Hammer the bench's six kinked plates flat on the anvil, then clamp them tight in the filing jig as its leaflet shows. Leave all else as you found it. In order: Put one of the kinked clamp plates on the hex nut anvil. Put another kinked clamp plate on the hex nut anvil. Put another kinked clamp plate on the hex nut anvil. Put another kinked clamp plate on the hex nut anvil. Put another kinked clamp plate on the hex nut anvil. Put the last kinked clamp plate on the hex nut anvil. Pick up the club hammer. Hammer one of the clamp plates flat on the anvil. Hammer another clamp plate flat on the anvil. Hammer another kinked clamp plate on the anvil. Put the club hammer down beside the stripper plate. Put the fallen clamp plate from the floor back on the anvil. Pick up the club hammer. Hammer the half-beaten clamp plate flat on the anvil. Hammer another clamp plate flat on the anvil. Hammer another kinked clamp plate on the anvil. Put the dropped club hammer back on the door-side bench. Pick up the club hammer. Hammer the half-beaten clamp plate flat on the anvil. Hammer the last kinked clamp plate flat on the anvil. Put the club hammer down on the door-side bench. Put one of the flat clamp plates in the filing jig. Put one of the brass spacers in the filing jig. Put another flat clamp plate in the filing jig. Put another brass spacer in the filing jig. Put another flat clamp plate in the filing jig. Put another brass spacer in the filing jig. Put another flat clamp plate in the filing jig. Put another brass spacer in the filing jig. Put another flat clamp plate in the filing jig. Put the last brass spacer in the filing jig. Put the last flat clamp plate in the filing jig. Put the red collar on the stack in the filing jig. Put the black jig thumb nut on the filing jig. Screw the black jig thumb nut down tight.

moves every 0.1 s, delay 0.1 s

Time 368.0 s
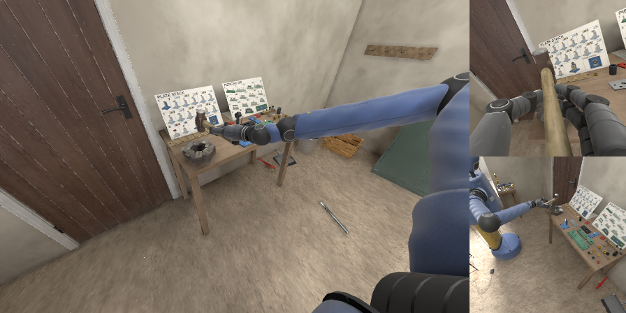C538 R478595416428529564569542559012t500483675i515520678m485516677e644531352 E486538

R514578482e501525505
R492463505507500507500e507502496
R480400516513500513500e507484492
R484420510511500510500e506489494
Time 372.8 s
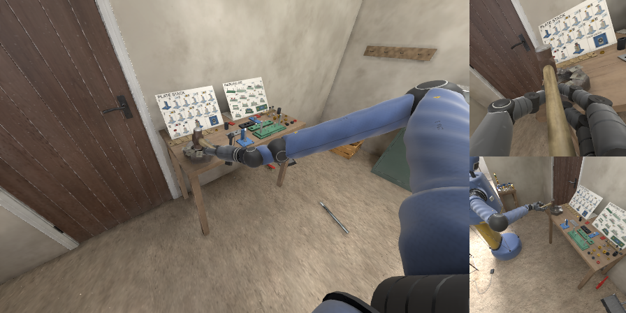C538 R472617401429535561570545555006t500489673i515526680m485509675e636541360 E486538

R477399517513500513500
R482421510511500510500
R502512492501499499500e498492501
R522597480491500490500
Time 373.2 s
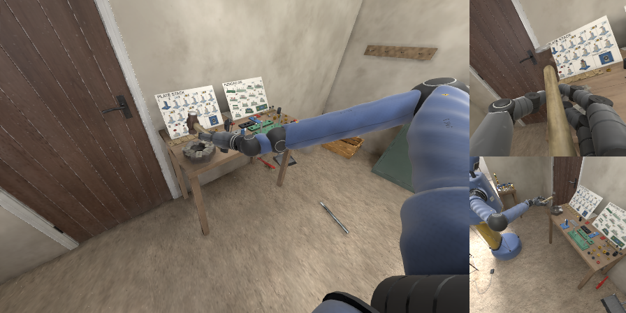C538 R468601404427528562568545558007t500490672i515528680m485511675e636534360 E486538

R517575484494500493500e500521504
R492465505507500506500
R477399517513500512500
R481419511511500510500
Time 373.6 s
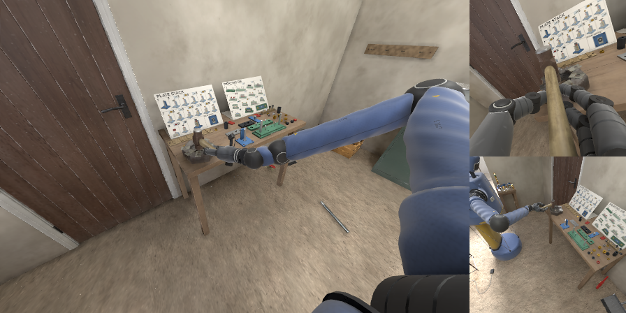C538 R467596405427525564567546559006t500491672i515528680m485510675e635532359 E486538

hold
R500494500
hold
hold
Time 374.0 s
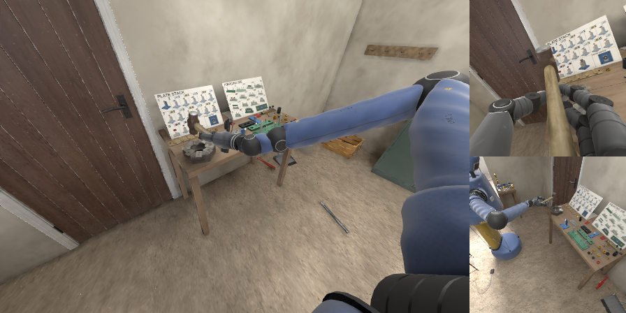C538 R466591406427523564566546559006t500491672i515528680m485510675e636531359 E486538

hold
hold
hold
R497494498
hold
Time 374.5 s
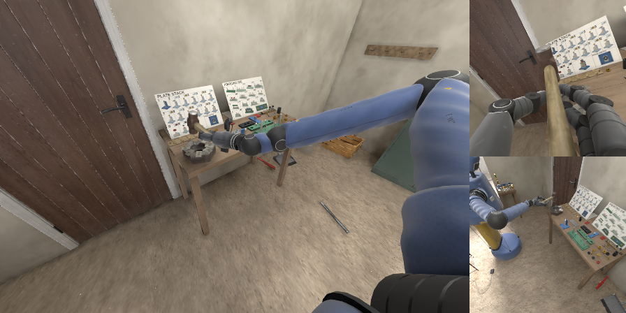C538 R466591406427523564566546559006t500491672i515528680m485510675e635531359 E486538

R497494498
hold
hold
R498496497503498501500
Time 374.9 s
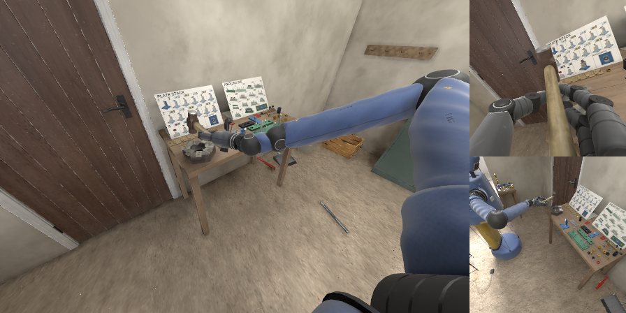C538 R466590406427523564566546559006t500491672i515528680m485510675e635531359 E486538

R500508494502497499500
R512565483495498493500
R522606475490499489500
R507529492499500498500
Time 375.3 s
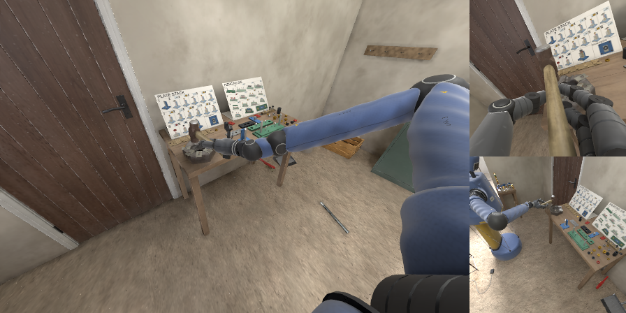C538 R471618400428538559570544557005t500490672i515528680m485509674e636539360 E486538

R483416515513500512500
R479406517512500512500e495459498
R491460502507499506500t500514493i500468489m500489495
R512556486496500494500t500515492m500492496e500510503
